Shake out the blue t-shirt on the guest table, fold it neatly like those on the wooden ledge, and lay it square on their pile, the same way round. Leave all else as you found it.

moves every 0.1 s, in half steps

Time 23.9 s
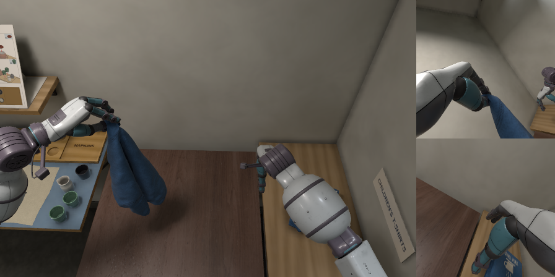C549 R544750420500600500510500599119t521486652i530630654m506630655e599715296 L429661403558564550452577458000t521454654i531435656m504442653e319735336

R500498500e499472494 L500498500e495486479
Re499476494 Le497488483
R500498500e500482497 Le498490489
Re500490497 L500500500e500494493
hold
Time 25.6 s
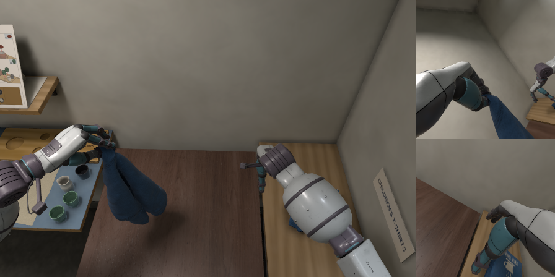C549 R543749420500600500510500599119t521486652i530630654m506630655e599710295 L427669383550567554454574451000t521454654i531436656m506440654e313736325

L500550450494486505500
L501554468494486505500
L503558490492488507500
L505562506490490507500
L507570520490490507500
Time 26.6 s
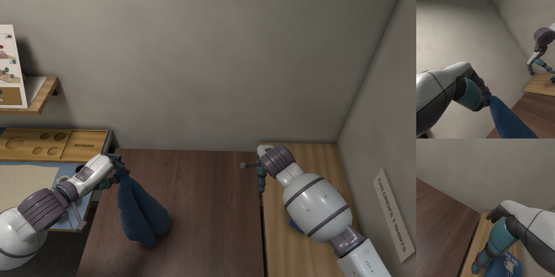C549 R543750420500600500510500599119t521486652i530630654m506630655e599710295 L430705389531580551459560432000t521454654i531436655m506440654e316751319

L508574546491490506500m501510494
L506568546491492506500
L504564548490494507500
L503562550490494507500
L502562554489494504500
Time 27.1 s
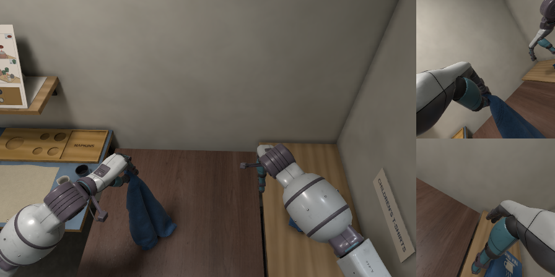C549 R543750420500600500510500599119t521486652i530630654m506630655e599710295 L431723401524586546460551424000t521454654i531436655m506440654e321756318

L502560558489496504500e512504507
L502558561489496504500
L501556563491496506500
L501558563489496504500
L501556563489496504500
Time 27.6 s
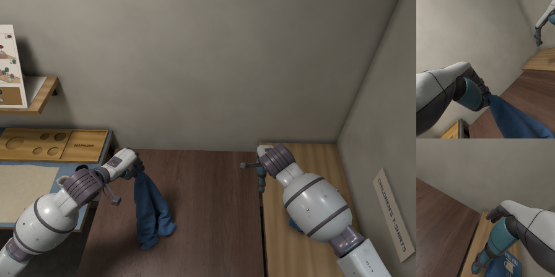C549 R543750420500600500510500599119t521486652i530630654m506630655e599710295 L431738417518591537461541418000t521454654i531436655m506440654e326757321

L503554564489496504500
L503556564491496506500
L501556563491496506500
L501556563492496504500
L501554563492498504500e525492521
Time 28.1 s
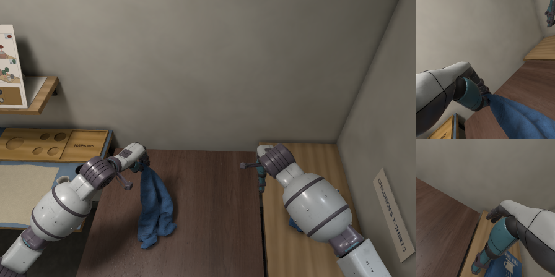C549 R543750420500600500510500599119t521486652i530630654m506630655e599710295 L432753433513595529462532413000t521454654i531436655m506440654e333757326

L504556562492500504500e525490521
L501554563492500504500e528490523
L504556562493500502500e532494524
L503554564493500502500
L503554564493500502500
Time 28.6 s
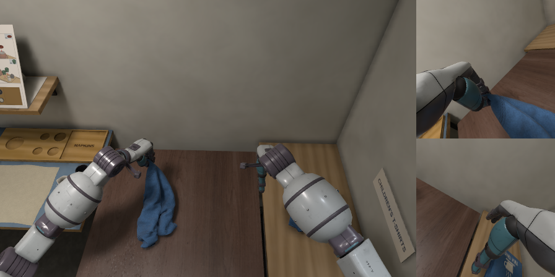C549 R543750420500600500510500599119t521486652i530630654m506630655e599710295 L433768449510597521460523411000t521454654i531436655m506440654e341754332

L503552564492500504500
L502552561492500504500
L504542552
L502530538499498502500
L501516518499498502500
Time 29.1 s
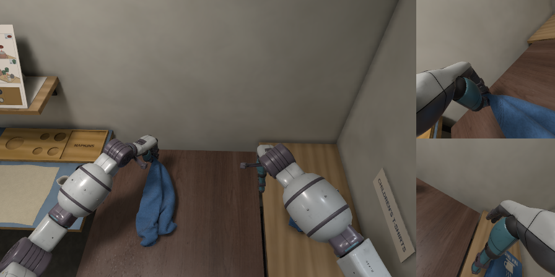C549 R543750420500600500510500599119t521486652i530630654m506630655e599710295 L433779461507598516460517410000t521454654i531436655m506440654e351751338

hold
L500498500
hold
hold
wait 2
L500510503
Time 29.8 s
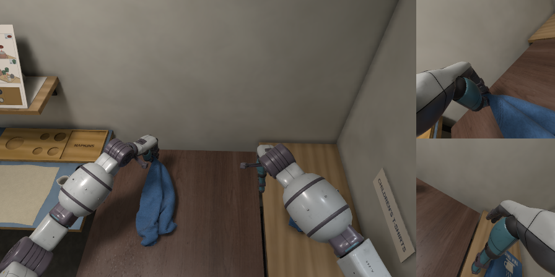C549 R543750420500600500510500599119t521486652i530630654m506630655e599710295 L433779462507598516460518410000t521454654i531436655m506440654e352751339

L499522504497500500500
L500536507496500502500
L500544510496500502500
L503550510493500502500
L502550511493500502500
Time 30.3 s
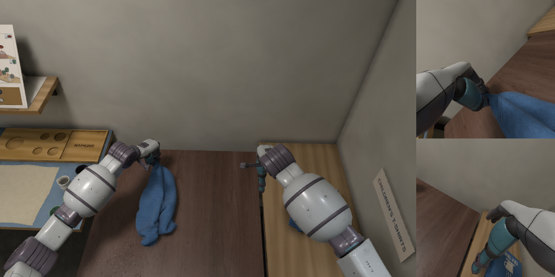C549 R543750420500600500510500599119t521486652i530630654m506630655e599710295 L433790463505599512460513409000t521454654i531436655m506440654e356752339

L500548510495500504500
L500548510496500502500e516498505
L501538508496500502500
L500526507
L500516503
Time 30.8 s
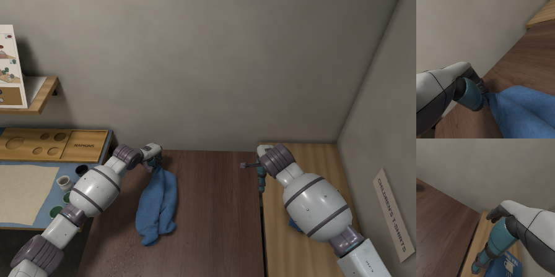C549 R543750420500600500510500599119t521486652i530630654m506630655e599710295 L433799466503600508460509409000t521454654i531436655m506440654e360751340

L500506500
hold
hold
Lt504465485i498525489m501509495
Lt503478491i498512495m501499498
Lt501503498i500490500m500488499
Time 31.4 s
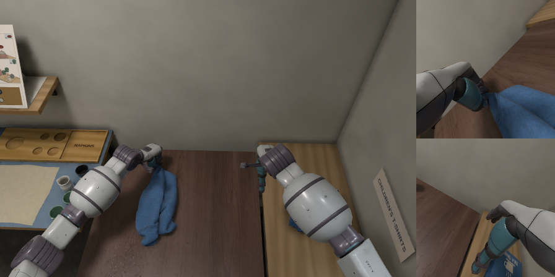C549 R543750420500600500510500599119t521486652i530630654m506630655e599710295 L433800465503600509460509409000t521454654i529435656m506438654e360752340

Lt501522500i500473499m500473501
Lt501526500i500474499m500475501
Li500479499
Lt500508499m500489500
Lt500501500i500498500
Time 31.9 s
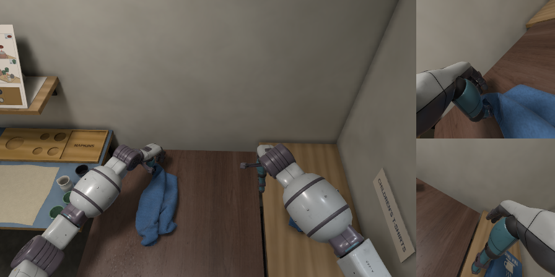C549 R543750420500600500510500599119t521486652i530630654m506630655e599710295 L433800465503600509460509409050t522478653i530406654m506409654e360752340

hold
hold
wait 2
L498484499500502500500
L496466499500504500500
L490446500500506500500
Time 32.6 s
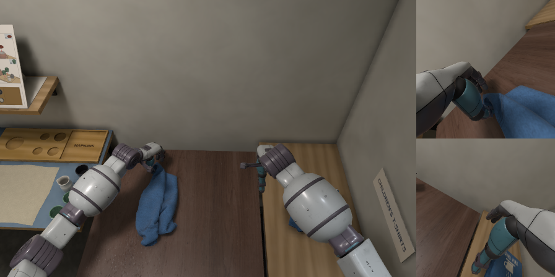C549 R543750420500600500510500599119t521486652i530630654m506630655e599710295 L433796465503600509459509409050t522478653i530407655m505407654e359751341

L486440499497510500500
L481438496497518500500
L476446489496524502500
L469452485495528504500
L463452480495530504500
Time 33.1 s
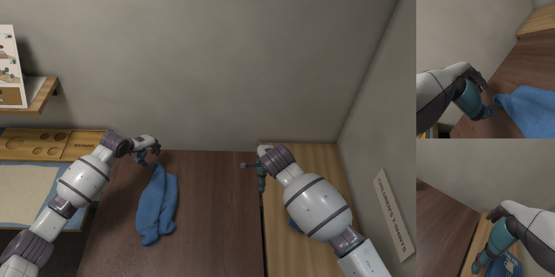C549 R543750420500600500510500599119t521486652i530630654m506630655e599710295 L428782463503600506444507417050t522478653i530407655m505407654e353744343

L457458474495530504500
L451462469495530504500
L444468464493530502500e450478493
L441474462493528502500
L446482465494524501500
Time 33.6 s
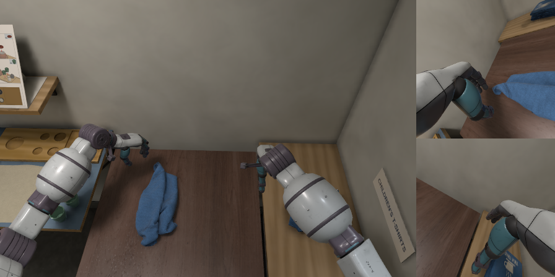C549 R543750420500600500510500599119t521486652i530630654m506630655e599710295 L415773455500600502425502434050t522478653i530407655m505407654e341739341

L460490473496518502500
L478496486
L494500495497504500500
hold
hold
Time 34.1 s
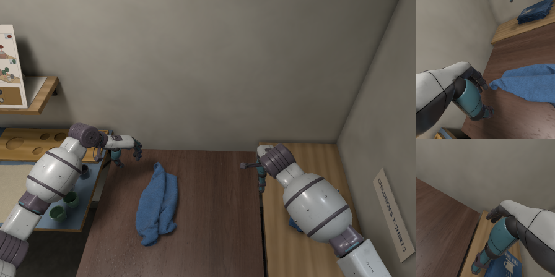C549 R544750420500600500510500599119t521486652i530630654m506630655e599710295 L409771452500600501419500441050t522478653i530407655m505407654e338739340

L503500482500496500500
L507500460500490500500
L510502436500486500500
L514502421500484500500
L517504413500482500500
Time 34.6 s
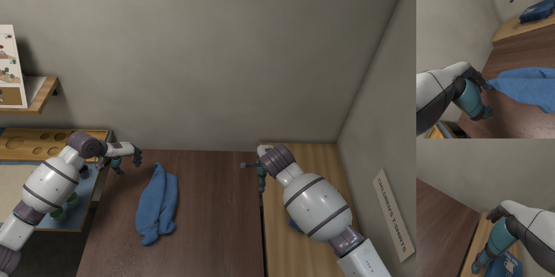C549 R543750420500600500510500599119t521486652i530630654m506630655e599710295 L411772440500600501425500434050t522478653i530407655m505407654e330744333

L520506413498480499500
L523508415498480499500e466526458
L522508417497482500500
L522506417497482500500
L523508418498480499500
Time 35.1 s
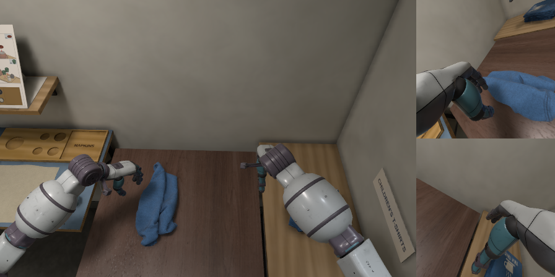C549 R543750420500600500510500599119t521486652i530630654m506630655e599710295 L416773418500600501437500422050t522478653i530407655m505407654e321752322

L525510419498480499500
L524512421499480502500
L525516422499478502500
L528522421500476500500
L530528423498476499500
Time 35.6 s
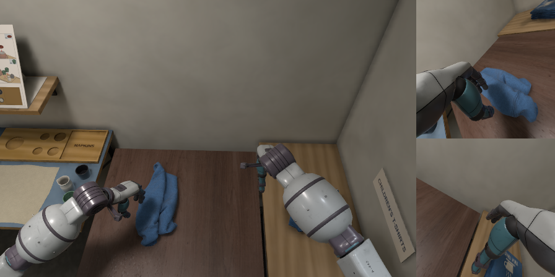C549 R543750420500600500510500599119t521486652i530630654m506630655e599710295 L422777397500600501454501411050t522478653i530407655m505407654e320761313

L531532424497476500500e515536473
L533536425499478502500e521536475
L533538428499478502500e523540475
L529534440499482502500
L522524457499486502500
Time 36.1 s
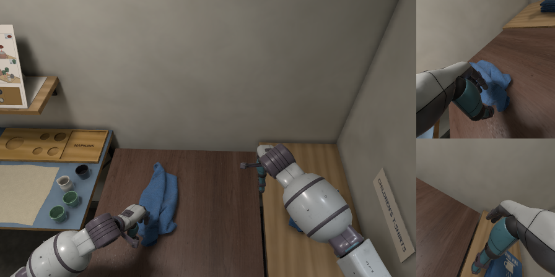C549 R543750420500600500510500599119t521486652i530630654m506630655e599710295 L430785378500600500473500404050t522478653i530407655m505407654e325771305

L511512478
hold
hold
L500500500500500500500
L500500500
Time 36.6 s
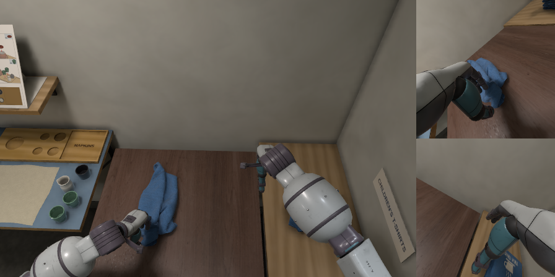C549 R543750420500600500510500599119t521486652i530630654m506630655e599710295 L431787375500600500476500403050t522478653i530407655m505407654e326773304

hold
R497500500
R493502500499500504500
R483504500498500509500
R476506499498500513500
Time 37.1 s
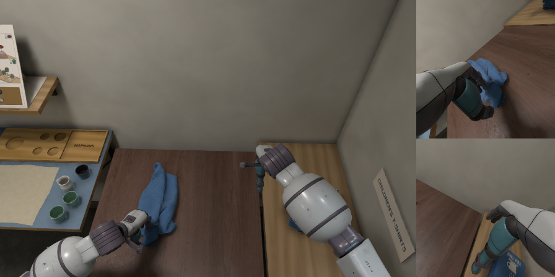C549 R541750420496600499510501599119t521486652i530630654m506630655e598710295 L431787375500600500476500403050t522478653i530407655m505407654e326773304

R467510501498500516500e498502503
R457510501498502523500e499502502
R447508501497502528500e498504503
R440508501496502532500e496508505
R434506499494504535500e496508505
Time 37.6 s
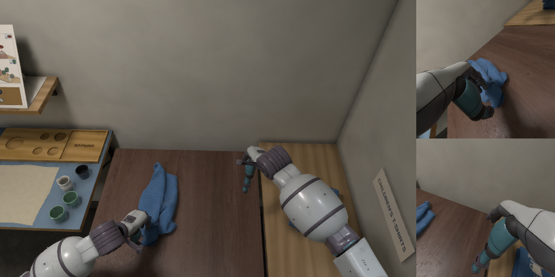C549 R527752420473596497511506599119t521486652i530630654m506630655e597712297 L431787375500600500476500403050t522478653i530407655m505407654e326772304

R428504499492506541500e496504509
R424498499490506547500e496504509
R421492499489508552500e494510508
R417486498487510555500e493510510
R417480501486512557500e492510511
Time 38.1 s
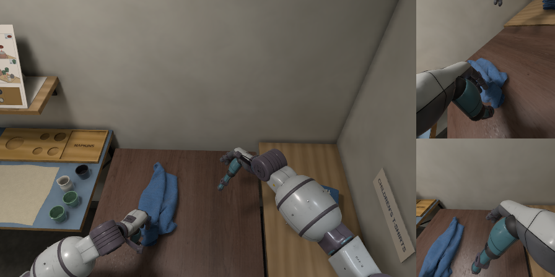C549 R505750420435576492512521597119t521486652i530630654m506630655e596714299 L431787375500600501476500403050t522478653i530407655m505407654e326773304

R419474505481516560500e492512511
R422468507478518563500e491512513
R429462512476520567500e491512513
R435456517472522569500e490518510
R445454524468524571500e489518512
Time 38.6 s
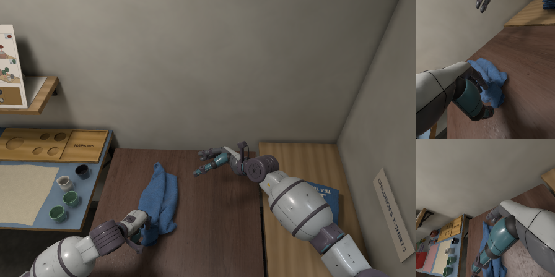C549 R485738424404527495509547588119t521486652i530630654m506630655e593717303 L431787375500600500476500403050t522478653i530407655m505407654e326773304

R457454531465526571500e489512514
R472456539462530572500e488512516
R483460547458532571500e488516513
R494470552455532571500e487518515
R507482558452534572500e487516515
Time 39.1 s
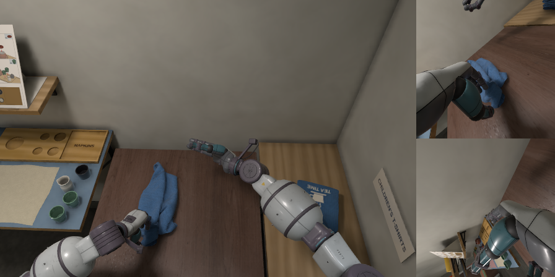C549 R480725437408467523490576565119t521486652i530630654m506630655e590721307 L431787375500600500476500403050t522478653i530407655m505407654e326773304

R518498563448534571500e487516515
R527510565446536570500e487514515
R533528564443538567500
R539546561441538566500
R543564556441540563500
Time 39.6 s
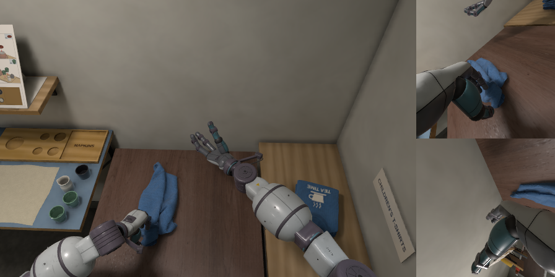C549 R491731455453446570455583533119t521486652i530630654m506630655e587725311 L431787375500600501476500403050t522478653i530407655m505407654e326773304

R544582548439540562500
R540596537439540559500e484512515
R537606527438540557500e483512517
R529612519438542554500e482510521
R518604513439542552500e477508528
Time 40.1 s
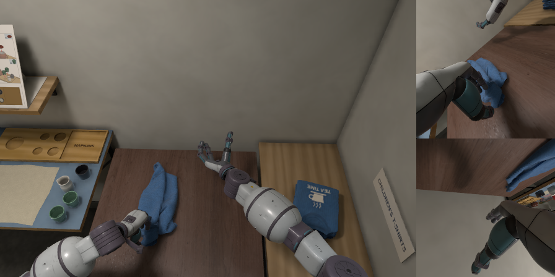C549 R503759464506482598424563516119t521486652i530630654m506630655e582729315 L431787375500600500476500403050t522478653i530407655m505407654e326773304

R498588513440542551500
R475562517443544550500
R454544516445544551500e445504564
R439522515448542551500
R434506511449542549500
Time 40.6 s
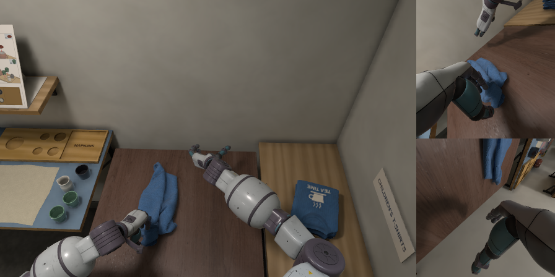C549 R495774467537538585409533525119t521486652i530630654m506630655e571731328 L431787376500600500476500403050t522478653i530407655m505407654e326772304

R432500507450540550500
R434494501453540550500
R437490498453538550500e444502546
R436488493454536548500
R438484489458532546500
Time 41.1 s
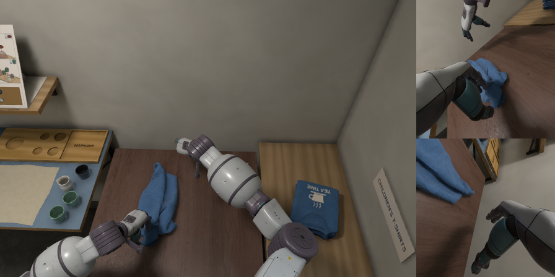C549 R478774465533582546413507549119t521486652i530630654m506630655e556733341 L431787375500600500476500403050t522478653i530407655m505407654e326773304

R439484485459530542500
R445480484463526537500
R446478482465522534500
R452480484469518529500
R456482485472514524500
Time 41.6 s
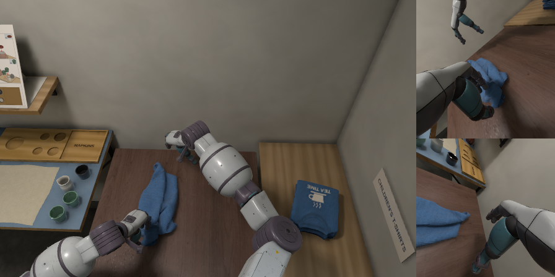C549 R463770459511599513424500565119t521486652i530630654m506630655e545734348 L431787375500600500476500403050t522478653i530407655m505407654e326773304

R463482486479510519500
R471486489482508514500
R479488492486506512500
R488494493491504508500e489508502
R495498496495502504500
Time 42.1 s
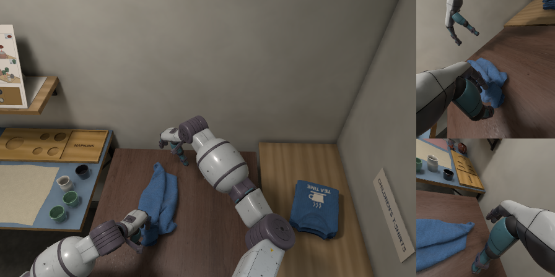C549 R457767456500600500428500569119t521486652i530630654m506630655e541735350 L431787375500600500476500403050t522478653i530407655m505407654e326773304

R498500499
hold
hold
R490504503500498500500t500502501i500499501m500498500 Lt500497500i500502500m500502500
R480510507500496500500t500505501i500495501m500495500 L501500498t500498500i500501500m501500500
R467518511500492500500t500508501i500492501m500492500 L500502497t500492499i500505500m500502500
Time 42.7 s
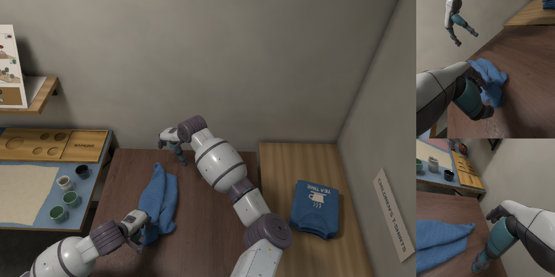C549 R455768457500600500427500568119t522489653i530627654m506628654e538735351 L431787375500600500476500403047t522476653i529408655m506408654e326773304

R461522513500490500500t500509501i500491500m500490500 L498504496t500499500i500501500m500501500
R458526514500490500500t500510500i500495498m500489500 Lt500497500i500502500
R459526515503490500500t500511500i500497498m500489500 L500504497t500491499i500506499m500504500
R462528514503488500500t500511500i500496499m500489500 L500504497t500501500i500501500m501500500
R466528512500488500500t500511500i500493500m500489500 L501506496t500502500m500501500
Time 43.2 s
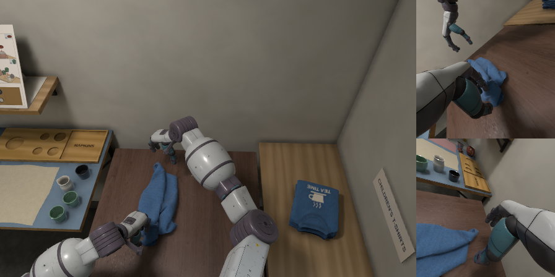C549 R445774461500600500421500561089t522504653i530615655m506612654e528737355 L431788374500600500476500403035t522468653i529414654m506411654e326773303

R467530511500490500500t500511500i500490500m500489500 L500506497
R470532510500490500500t500511500i500490500m500489500 L500508497
R473534510502488501500t500510500i500489500m500489500 L500508497m500501500
R474534508502488501500t500507500i500489500m500495500 L501510496
R480534507501490498500t500501500i500495500m500496500 L501512496
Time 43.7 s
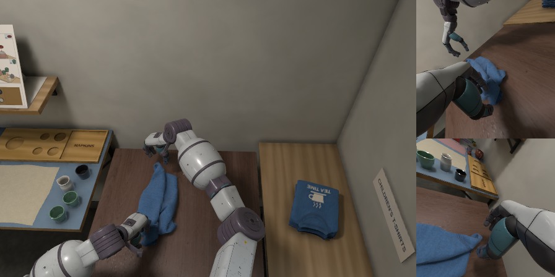C549 R437783464500600500415500553058t522520653i530599655m506596654e519738357 L431790374500600501476500403041t522473653i529411655m506411654e325774302

R481534506501490498500t500502500i500495500 L500512497
R485534507500490500500i500498500m500498500 L500512497
R486538505500490500500t500509499i500493499m500496499 L500514497
R489538504500490500500t500501500i500499500m499500500 L501518498
R493540502500492500500m500501500 L500522500
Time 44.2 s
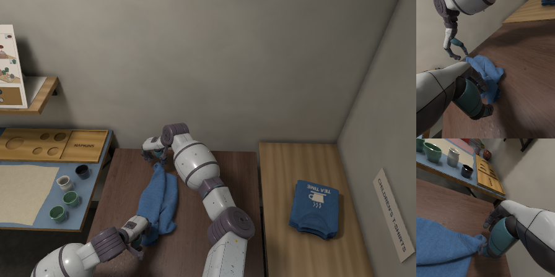C549 R434792465500600500410500545047t522525653i530592654m506592654e511740358 L431793373500600500476500403041t522473653i529411655m506411654e325775300

R494542501500494500500 L501530498
R496542502 L500538497e495506486
R497536500503498500500 L500536497e495504486
R497526500503498500500 L498526499
R500514500500498500500
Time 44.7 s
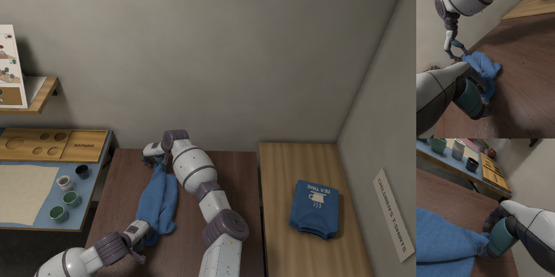C549 R433802465500600501409500541052t522522653i530594655m506594654e507742358 L431801373500600500476500403041t522473653i529411655m506411654e324776297

L500506500
hold
hold
Li501499500
R500502500 L500502500
R500504500 L500504500
